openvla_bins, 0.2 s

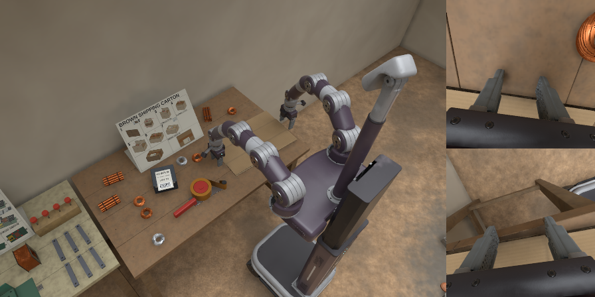R 374 -152 1986, 1 62 78, 54 66 -53, 70. L -34 66 1837, 2 62 78, -56 -64 52, 49. Base. Camera 1494, -1 -62 -78

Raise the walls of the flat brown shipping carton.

128 129 129 128 128 128 190 128 129 129 128 128 128 136 128 128 128
